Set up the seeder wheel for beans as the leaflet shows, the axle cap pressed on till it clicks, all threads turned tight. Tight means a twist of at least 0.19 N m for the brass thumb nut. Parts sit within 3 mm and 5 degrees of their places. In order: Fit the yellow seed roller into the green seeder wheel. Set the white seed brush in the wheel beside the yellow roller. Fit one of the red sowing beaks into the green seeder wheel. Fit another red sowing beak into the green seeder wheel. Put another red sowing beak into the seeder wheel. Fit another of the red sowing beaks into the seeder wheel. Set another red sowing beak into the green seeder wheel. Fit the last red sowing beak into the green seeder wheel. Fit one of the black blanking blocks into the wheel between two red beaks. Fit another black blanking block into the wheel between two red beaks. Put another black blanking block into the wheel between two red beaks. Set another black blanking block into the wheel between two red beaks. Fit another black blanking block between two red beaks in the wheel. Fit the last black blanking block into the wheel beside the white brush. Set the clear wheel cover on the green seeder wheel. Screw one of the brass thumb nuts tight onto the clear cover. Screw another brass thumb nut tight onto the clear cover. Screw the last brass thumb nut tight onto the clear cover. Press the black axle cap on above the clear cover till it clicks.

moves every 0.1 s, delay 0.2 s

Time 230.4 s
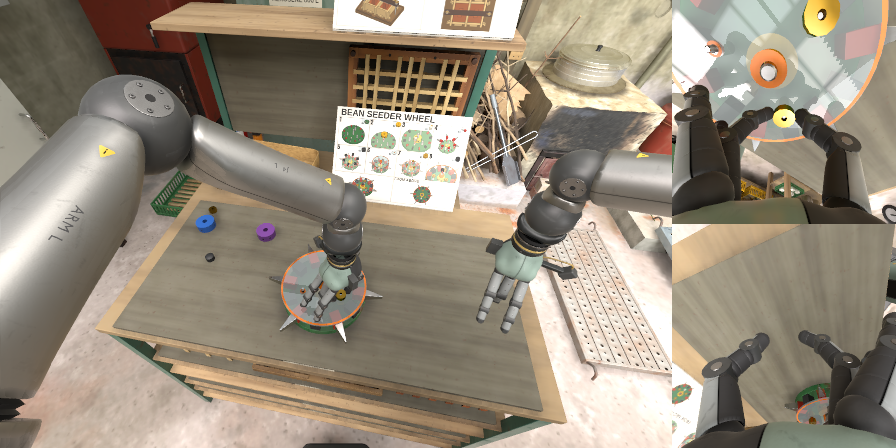C548 R587650338500600500457500410034t500473645i523602629m500525647r477601631e627545286 L501665340500600500574500567023t500521645i523413641m500481646r477423645e444546322 E500548

L500500498500445499500m500497500
L500500498500445500500m500497500
L499500499500445500500m500497500e496517501
L499500499501446500500
L499500499501445500500m500499500
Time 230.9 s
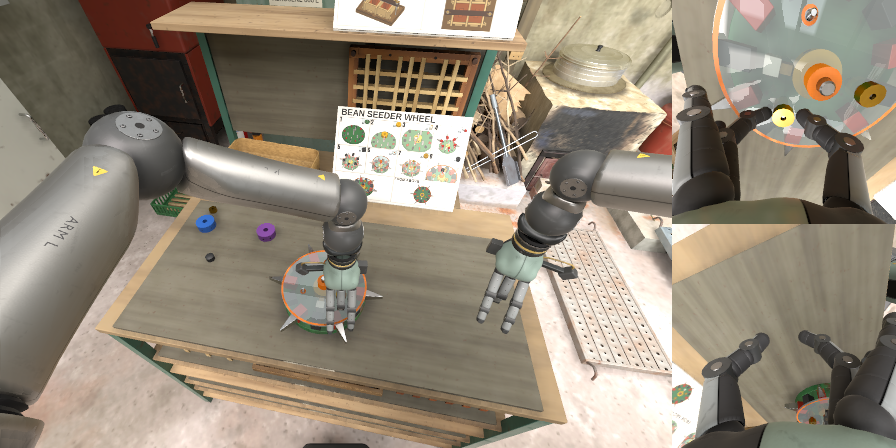C548 R587650338500600500457500410034t500473645i523602629m500525647r477601631e627545286 L501665339500600500482500598029t500524645i523411640m500477646r477420644e439556322 E500548

L499500499501445499500
L499500499501446499500m500500501e496515499
L499500499500450499500i500486489m500499501r500477485
L499500499500469500500t500496499i500488490m500505499r500480487
L499500499500487500500i500494495m500505499r500491494
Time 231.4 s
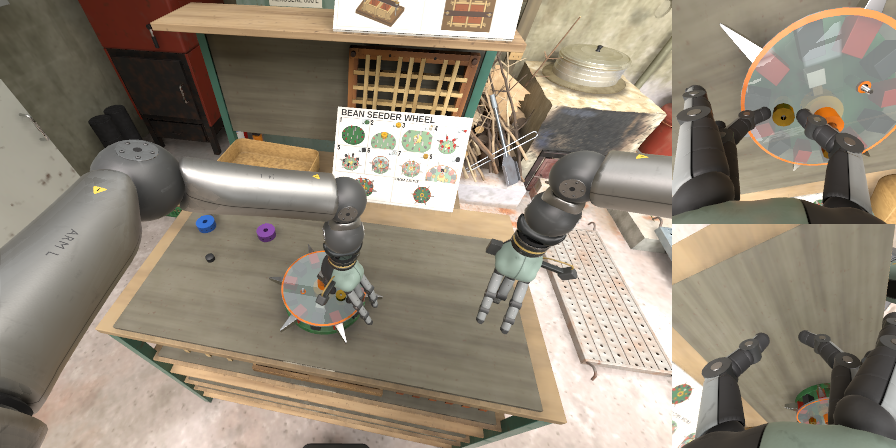C548 R587650338500600500457500410034t500473645i523602629m500525647r477601631e627545286 L501665340500600500411500546029t500524645i523411640m500478646r477419643e437563322 E500548

Li500502501r500504503
L499500499t500503501i500496497m500497501r500495496
Lt500504501m500495501
Lt500505502m500495502r500493494
L499500499500499500500m500495502
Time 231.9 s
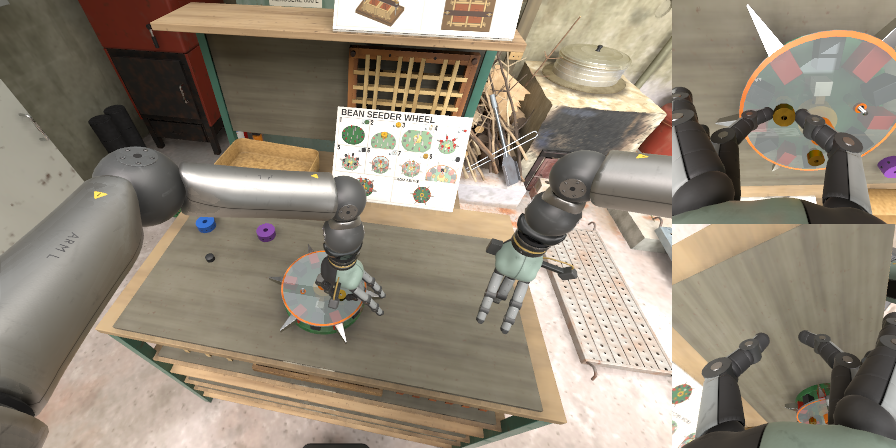C548 R587650338500600500457500410034t500473645i523602629m500525647r477601631e627545286 L501665340500600500404500527024t500522644i523400631m500480646r477402633e436565322 E500548

L500500500500496500500t500504501
L500501500500495500500t500497500m500502500
L499501499500497500500t500494500m500505500
hold
Lt500494500m500505500
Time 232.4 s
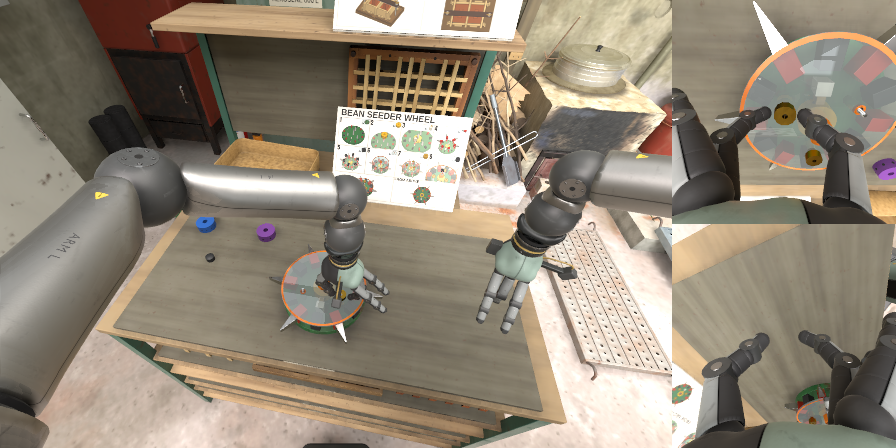C548 R587650338500600500457500410034t500473645i523602629m500525647r477601631e627545286 L501665340500600500402500522027t500523645i523398630m500479646r477398629e436566322 E500548

Lt500494499m500505500
Lt500495498m500507498r500501501
Lt500487495i500503502m500519492r500503503
Lt500480491i500506505m500528486r500506505
L499501499500511500500i500508506r500506505
L499501499500530500500t500480492i500506504m500528487r500506505
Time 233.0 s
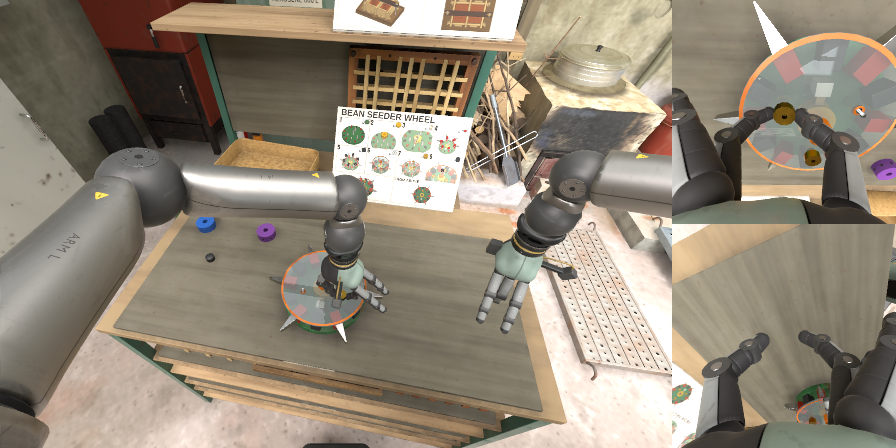C548 R587650338500600500457500410034t500473645i523602629m500525647r477601631e627545286 L501665340500600500402500522020t500520645i523399631m500483646r477398630e436566322 E500548

L500500499500542500500t500480492i500504503m500529486r500506505e505488501
L499500499500541500500t500480491m500530485r500507505
L499500499500538500500i500499499r500507504
L499500499500536500500r500507504
L499500499500532500500r500507504
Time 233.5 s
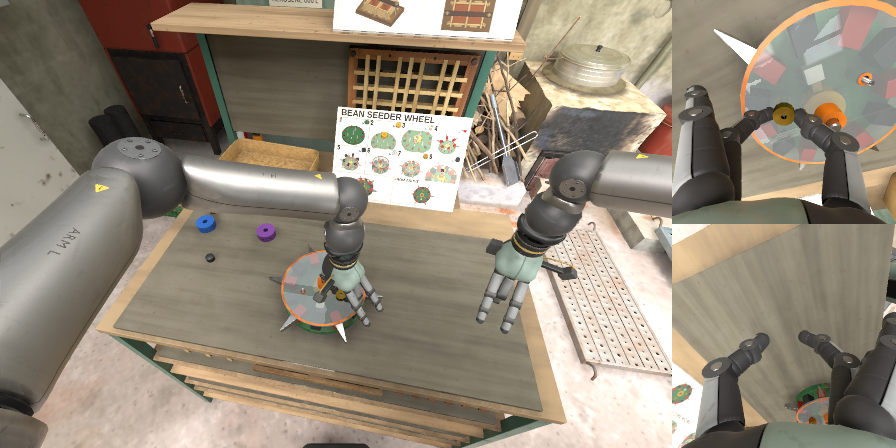C548 R587650338500600500457500410034t500473645i523602629m500525647r477601631e627545286 L501665340500600500430500571018t500519644i523411640m500483646r477409638e438561322 E500548

L498500499500524500500i500498499r500507504
L496500498500517501500r500507503
L495500498500511501500
L494500498500507501500t500482492r500504502
Lm500528486r500502501
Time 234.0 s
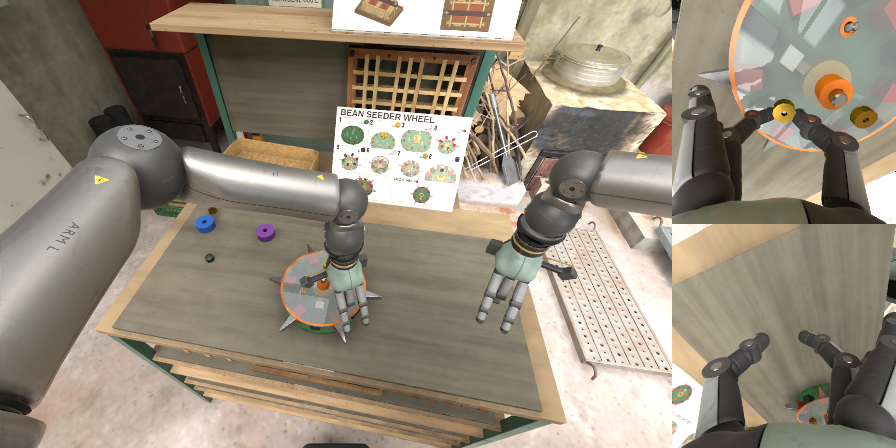C548 R587651338500600500457500410034t500473645i523602629m500525647r477601631e626545286 L502665340501600500466500594016t500518644i523413642m500484646r477419644e438558322 E500548

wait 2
Lt500491497m500515495
Lt500501500m500501500r500499500
L494500499m500499500
hold
Lt500500499
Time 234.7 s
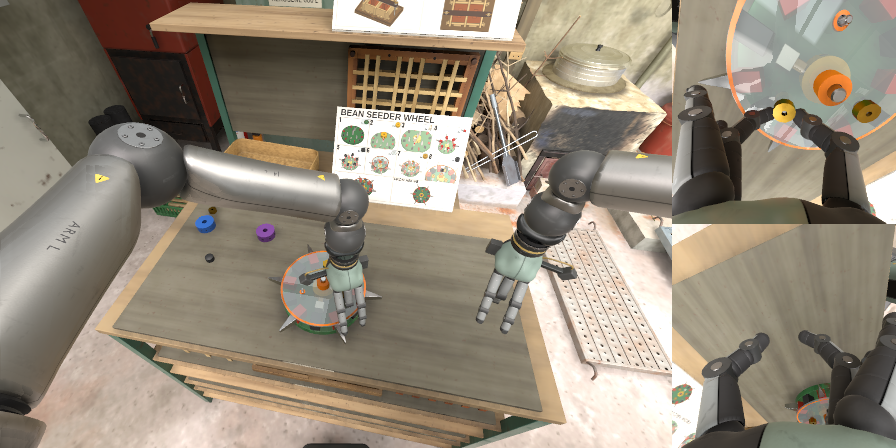C548 R587650338500600500457500410034t500473645i523602629m500525647r477601631e626545286 L502665340500600500472500596019t500519644i523412641m500483646r477422645e439558322 E500548

Lt500501500m500501500
Lt500503500m500499500
Lt500503500
Lt500502500
L498500499m500499500
hold
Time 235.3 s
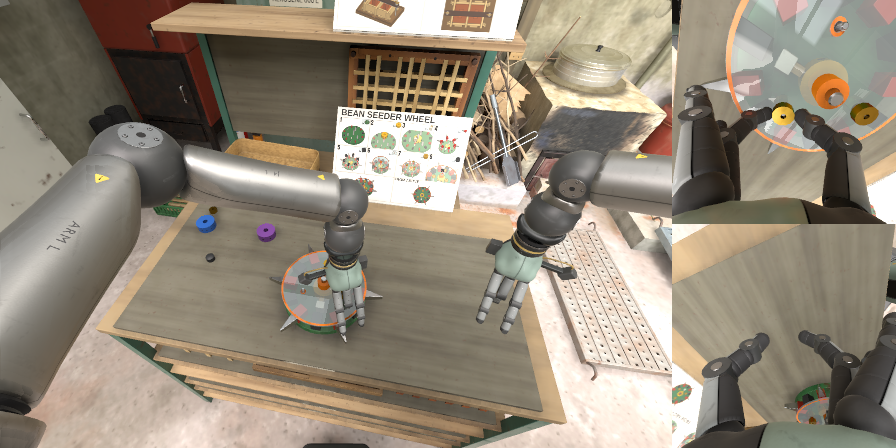C548 R587650338500600500457500410034t500473645i523602629m500525647r477601631e627545286 L501665340500600500472500596026t500523644i523412641m500479646r477421645e439558322 E500548

hold
L499500498500501500500
L499500497500502500500t500500501i500486489m500498501r500476484
L499500497500502500500t500497501
Le503498500
Lt500495500i500495495
Lt500495500
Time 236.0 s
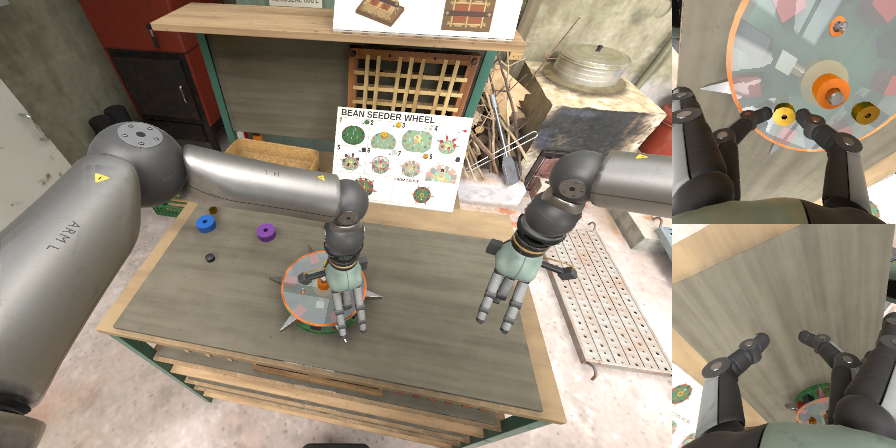C548 R587650338500600500457500410034t500473645i523602629m500525647r477601631e627545286 L501665339500600500475500597026t500522645i523401632m500479646r477401632e439557322 E500548

Lt500499499m500501500
Lt500491497i500499499m500513496r500502502
Lt500484493i500501501m500525490r500506505
Lt500478490i500504503m500530485
Li500505504m500528486r500506505
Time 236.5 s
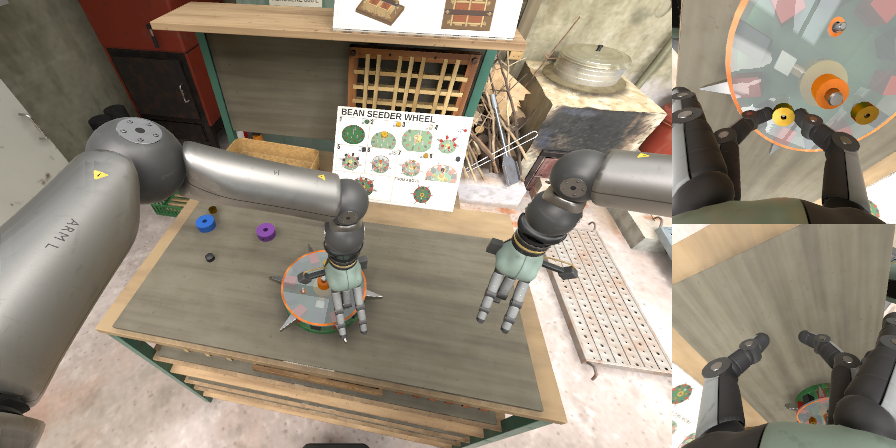C548 R587650338500600500457500410034t500473645i523602629m500525647r477601631e627545285 L501665339500600500475499597020t500519645i523402633m500481645r477398630e439556322 E500548

Lt500479491i500506504m500529487r500506505
Li500506504r500507505
Lr500507505
L500500498500501500500i500506503m500528486
L500500498500507500500i500505503r500504503
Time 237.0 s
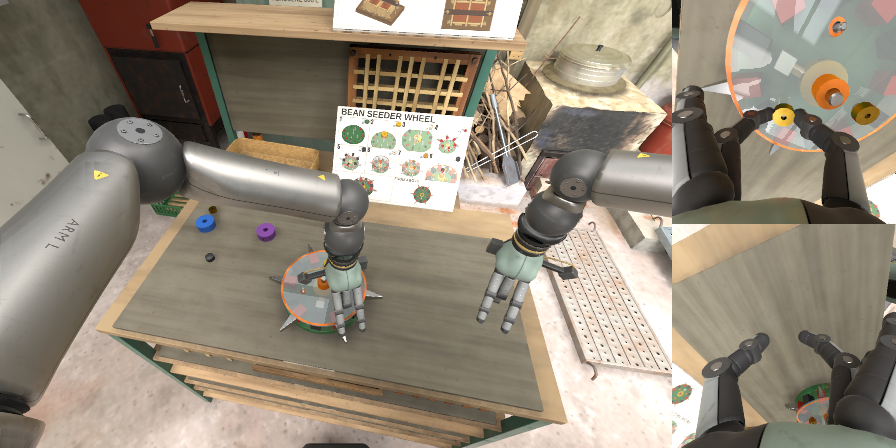C548 R587650338500600500457500410034t500473645i523602629m500525647r477601631e627545285 L501665339500600500475499597018t500518644i523410639m500483645r477409638e439556322 E500548

L500500498500512500500i500506503r500502501
L500500498499512499500i500506503
L500500498499508499500r500499499
L500500498500505500500i500504502
hold
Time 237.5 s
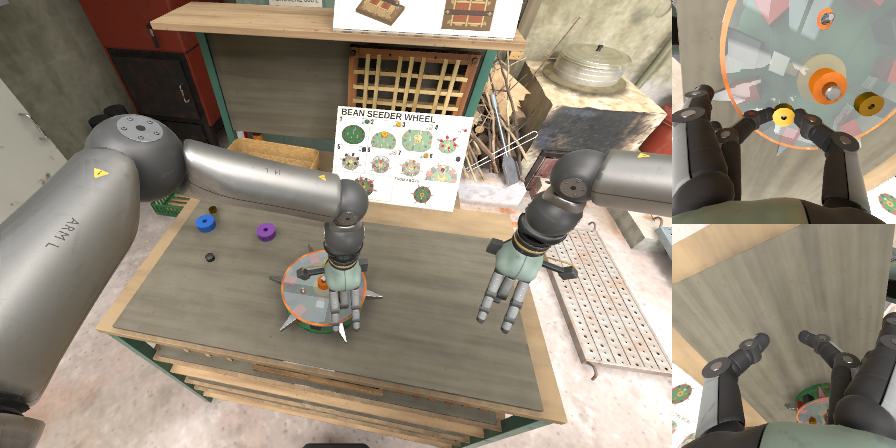C548 R587650338500600500457500410034t500473645i523602629m500525647r477601631e627545285 L501665339500600500489500599018t500518644i523418643m500483645r477416643e440555322 E500548

hold
L500500498500504500500
L500500498500508500500
hold
hold
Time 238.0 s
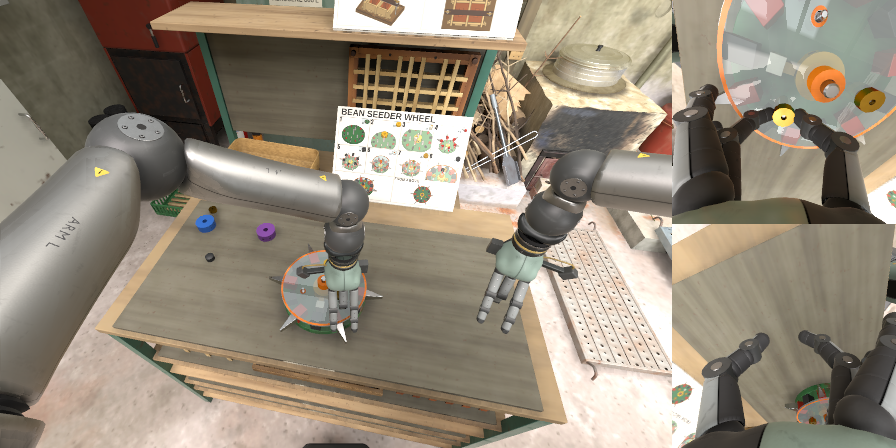C548 R587650338500600500457500410034t500473645i523602629m500525647r477601631e627545285 L501665339499600501496499600018t500518644i523421645m500483645r477416643e440554322 E500548

hold
Lt500489496m500515494r500498499
Lt500501500m500501500r500499500
Lm500499500
hold
Lt500500499m500499500r500501500
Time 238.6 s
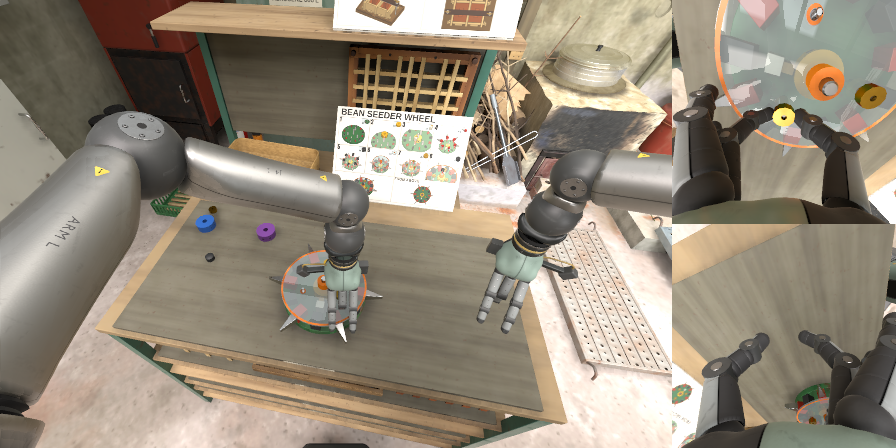C548 R587650338500600500457500410034t500473645i523602629m500525647r477601631e627545285 L501665339499600501498499600021t500520644i523421645m500482646r477416643e440554322 E500548

Lt500501500i500498499m500499500r500499500
Lt500504500i500496498m500496500r500496498
Lt500504500i500496498
Lt500504500m500496500
Lm500496501
L498495500t500503501
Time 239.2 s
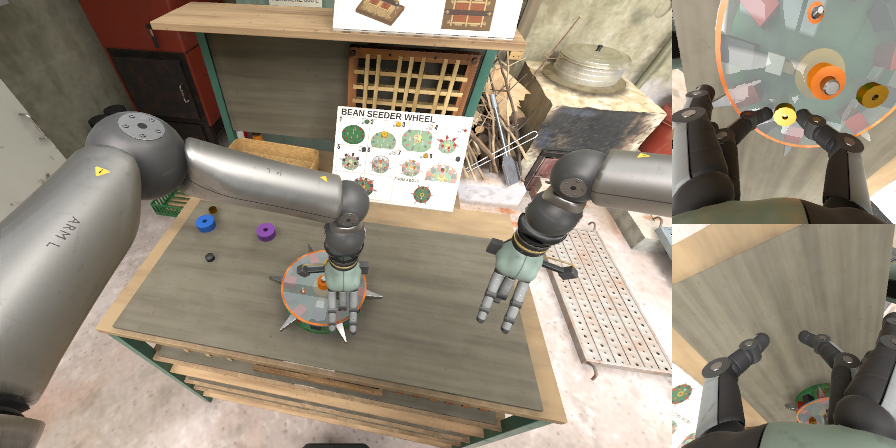C548 R587650338500600500457500410034t500473645i523602629m500525647r477601631e627545286 L501665339500600500498500600027t500523644i523418643m500479645r477413641e441554322 E500548

L498486500
L492479501t500502501i500490494r500493495
L480476503i500487491r500494496
L465477506499493500500i500487491r500489492
L451481509499481499500i500489492r500493494e458488495
L443486512500473499500e452492492
